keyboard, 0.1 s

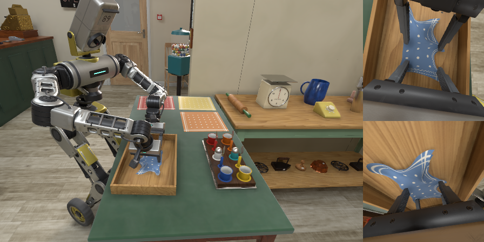R -112 521 650, 3 89 45, -100 0 7, 75. L -116 521 717, -5 88 -47, -100 0 10, 71. Base. Camera 543, 2 46 89, 100 -4 0

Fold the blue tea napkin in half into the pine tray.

L> z2
